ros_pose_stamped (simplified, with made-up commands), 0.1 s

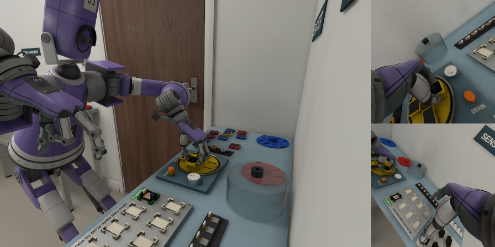R 447 -230 1033, -1 0 -100, 94 35 0, 96, tips 15 -12 123, 24 105 124, 6 106 125, -10 40 67. L 525 130 856, 0 0 -100, -100 0 0, 33, tips 15 -22 124, 23 -70 125, 7 -70 125, -10 -43 55. Base. Camera 802 -421 1193, -46 83 -31, 88 48 -2
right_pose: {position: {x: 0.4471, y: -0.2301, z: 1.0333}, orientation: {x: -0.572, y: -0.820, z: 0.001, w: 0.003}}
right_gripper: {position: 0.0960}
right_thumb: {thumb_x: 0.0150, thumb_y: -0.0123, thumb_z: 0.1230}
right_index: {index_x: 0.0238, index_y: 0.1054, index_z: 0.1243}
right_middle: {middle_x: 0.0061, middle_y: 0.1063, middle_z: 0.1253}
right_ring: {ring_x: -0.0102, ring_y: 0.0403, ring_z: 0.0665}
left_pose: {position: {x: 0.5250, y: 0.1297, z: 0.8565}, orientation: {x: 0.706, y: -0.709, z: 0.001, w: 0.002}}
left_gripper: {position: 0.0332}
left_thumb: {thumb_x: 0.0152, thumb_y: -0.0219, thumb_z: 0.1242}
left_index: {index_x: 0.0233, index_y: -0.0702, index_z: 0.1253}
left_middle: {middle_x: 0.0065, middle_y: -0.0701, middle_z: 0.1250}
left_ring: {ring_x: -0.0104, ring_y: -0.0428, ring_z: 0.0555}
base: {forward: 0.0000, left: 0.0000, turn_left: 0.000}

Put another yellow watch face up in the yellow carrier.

right_pose: {position: {x: 0.4470, y: -0.2300, z: 1.0334}, orientation: {x: -0.572, y: -0.820, z: 0.001, w: 0.003}}
right_thumb: {thumb_x: 0.0149, thumb_y: -0.0120, thumb_z: 0.1231}
right_index: {index_x: 0.0231, index_y: 0.1056, index_z: 0.1243}
right_middle: {middle_x: 0.0059, middle_y: 0.1063, middle_z: 0.1253}
right_ring: {ring_x: -0.0102, ring_y: 0.0403, ring_z: 0.0664}
left_pose: {position: {x: 0.5252, y: 0.1296, z: 0.8482}, orientation: {x: 0.706, y: -0.708, z: 0.002, w: 0.002}}
left_gripper: {position: 0.0188}
left_thumb: {thumb_x: 0.0160, thumb_y: -0.0352, thumb_z: 0.1215}
left_index: {index_x: 0.0227, index_y: -0.0627, index_z: 0.1232}
left_middle: {middle_x: 0.0063, middle_y: -0.0627, middle_z: 0.1228}
left_ring: {ring_x: -0.0106, ring_y: -0.0420, ring_z: 0.0562}
